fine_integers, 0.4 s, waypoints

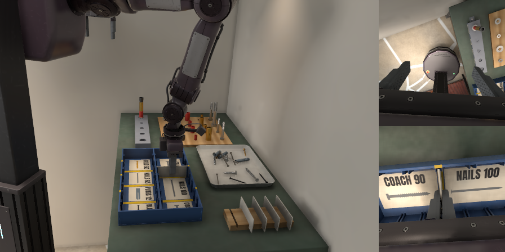R 137 -415 33, 0 0 -100, -92 -39 0, 2. L 510 35 396, 0 0 -100, 0 -100 0, 110. Base. Camera -765 -666 571, 90 20 -37, 24 -97 6
13694,-41501,3342,26229,-17288,-8,173,51035,3548,39648,-31395,0,30,11000,0,0,0

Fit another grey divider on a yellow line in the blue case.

13672,-41547,3589,26234,-17294,-7,1773,51056,3482,39627,-31398,1,18,11000,3,6,1
